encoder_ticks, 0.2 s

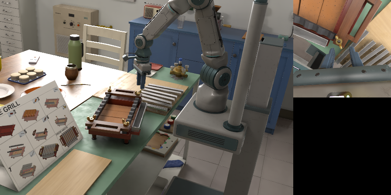R joints -54 17 -51 131 21 40 121, 411 50 167, 0 0 -100, 73 -69 0, 36. Torso joints 501. Base. Camera -164 1429 802, 33 -84 -43, -92 -39 7
1437,2242,1468,3542,2287,2499,3425,36,501,0,0,2048

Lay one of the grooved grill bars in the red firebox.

1473,2227,1490,3549,2264,2494,3313,36,501,0,0,2048
